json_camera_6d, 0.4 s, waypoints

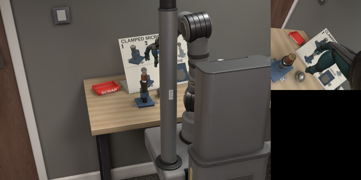R 76 -136 1473, -4 84 54, -51 -48 71, 60, tips 13 3 105, 18 76 106, 3 76 105. Base. Camera 706, -5 -91 -42
{"arm": {"position": [0.076, -0.136, 1.473], "rotation": [-0.858, 0.245, -0.451, -0.511, -0.485, 0.710], "gripper": 0.060, "thumb": [0.013, 0.003, 0.105], "index": [0.018, 0.076, 0.106], "middle": [0.003, 0.076, 0.105]}, "base": [0.000, 0.000, 0.000]}

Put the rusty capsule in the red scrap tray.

{"arm": {"position": [0.042, -0.085, 1.457], "rotation": [-0.984, 0.014, -0.177, -0.141, -0.667, 0.731], "gripper": 0.061, "thumb": [0.013, 0.003, 0.105], "index": [0.018, 0.076, 0.105], "middle": [0.003, 0.076, 0.105]}, "base": [0.000, 0.000, 0.000]}
